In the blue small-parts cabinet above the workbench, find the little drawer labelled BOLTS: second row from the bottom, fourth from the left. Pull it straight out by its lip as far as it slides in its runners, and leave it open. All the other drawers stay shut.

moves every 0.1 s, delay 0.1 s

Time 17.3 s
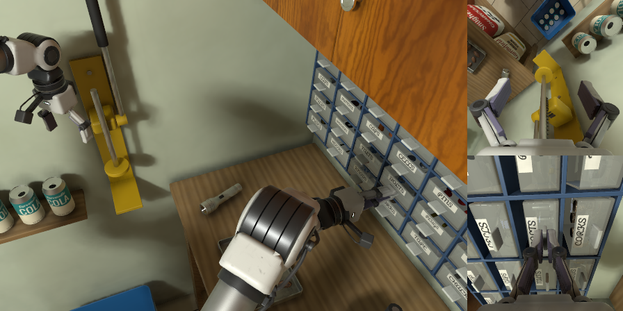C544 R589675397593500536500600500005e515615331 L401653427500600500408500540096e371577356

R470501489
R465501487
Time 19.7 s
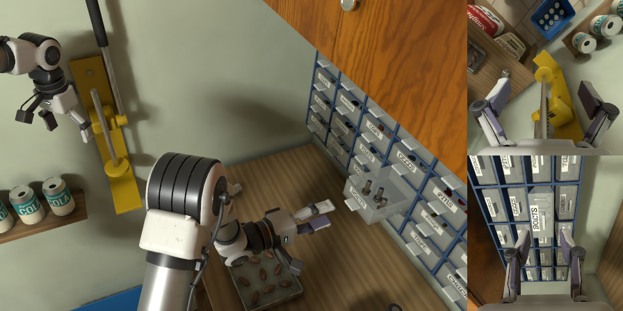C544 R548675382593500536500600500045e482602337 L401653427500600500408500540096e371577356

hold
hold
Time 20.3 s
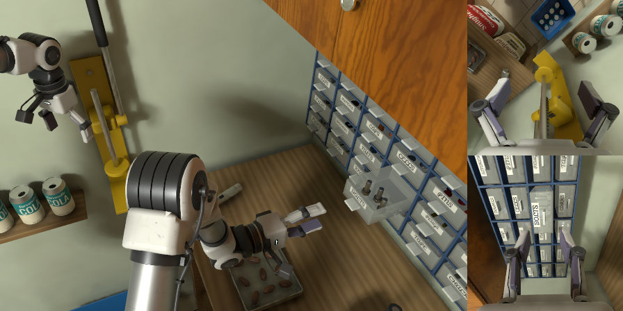C544 R545675381593500536500600500045e477602338 L402653427500600500408500540096e371577356

R498498498
R498498498
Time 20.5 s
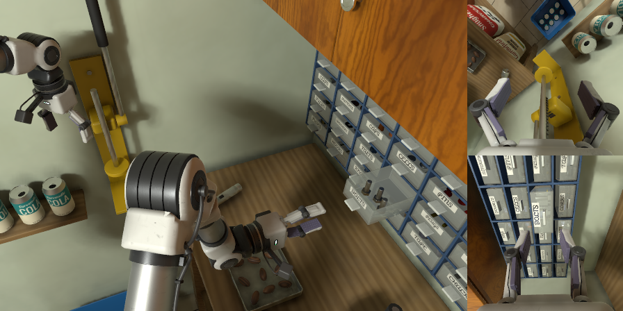C544 R545675381593500536500600500045e477602338 L401653427500600500408500540096e371577356

hold
hold
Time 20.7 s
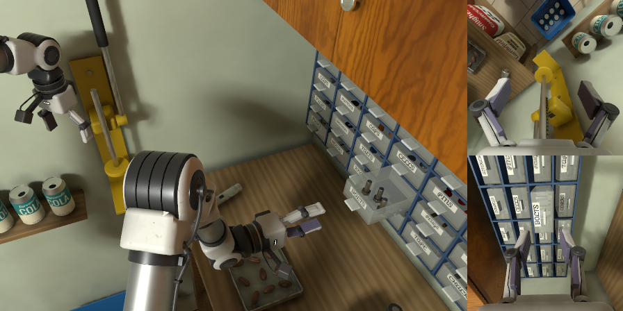C544 R544675380593500536500600500045e476601337 L401653427500600500408500540096e371577356

hold
hold
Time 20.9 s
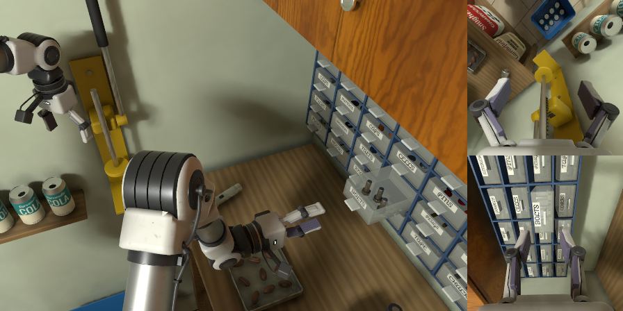C544 R544675380593500536500600500045e476601337 L401653427500600500408500540096e371577356

hold
hold
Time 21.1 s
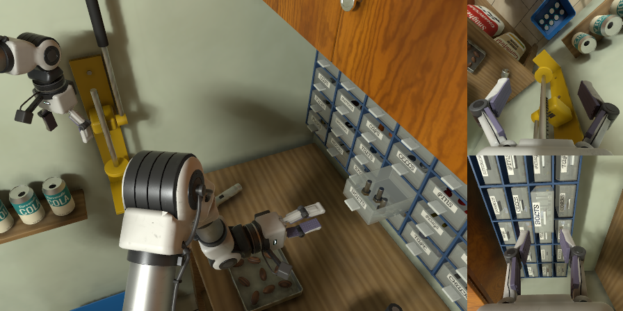C544 R544675380593500536500600500045e476601337 L401653427500600500408500540096e371577356

hold
hold
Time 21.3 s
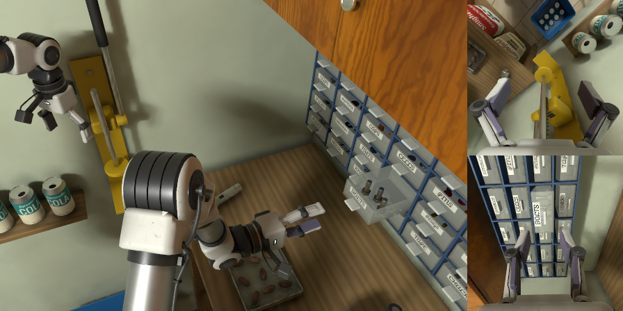C544 R544675380593500536500600500045e476601337 L401653427500600500408500540096e371577356

hold
hold
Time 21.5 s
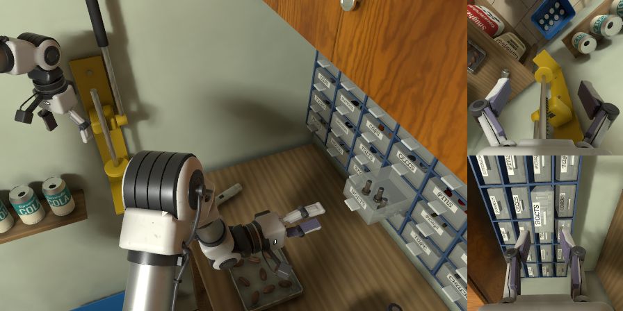C544 R544675380593500536500600500045e476601337 L401653427500600500408500540096e371577356

done
